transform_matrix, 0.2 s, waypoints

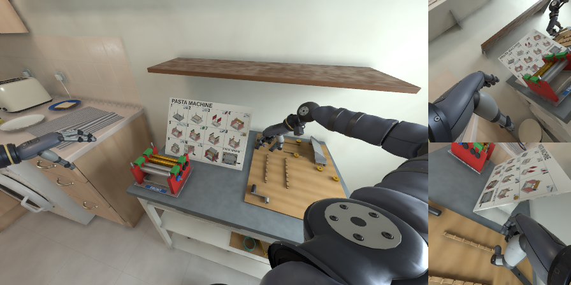R 405 -540 104, -5 -5 -100, 88 48 -7, 17, tips 17 24 106, 17 69 107, 7 43 74, -10 40 66, -21 39 60. L 702 140 194, 19 -54 -82, -27 78 -57, 96, tips 15 12 123, 21 -106 124, 4 -106 125, -13 -107 122, -28 -104 102. Base. Head -33 39. Camera 122 -47 547, 65 -43 -63, -55 -84 0
right matrix: -0.480 0.875 -0.055 0.405 0.877 0.478 -0.046 -0.540 -0.014 -0.070 -0.997 0.104; gripper: 0.017; thumb: 0.017 0.024 0.106; index: 0.017 0.069 0.107; middle: 0.007 0.043 0.074; ring: -0.010 0.040 0.066; little: -0.021 0.039 0.060
left matrix: -0.944 -0.272 0.188 0.702 -0.331 0.776 -0.538 0.140 0.001 -0.570 -0.822 0.194; gripper: 0.096; thumb: 0.015 0.012 0.123; index: 0.021 -0.106 0.124; middle: 0.004 -0.106 0.125; ring: -0.013 -0.107 0.122; little: -0.028 -0.104 0.102
base: 0.000 0.000 0.000
head: -0.582 0.677

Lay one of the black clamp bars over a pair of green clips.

right matrix: -0.410 0.910 -0.061 0.420 0.912 0.409 -0.029 -0.596 -0.002 -0.067 -0.998 0.080; ring: -0.010 0.040 0.067
left matrix: -0.944 -0.272 0.187 0.702 -0.330 0.776 -0.538 0.140 0.001 -0.569 -0.822 0.194
head: -0.580 0.677
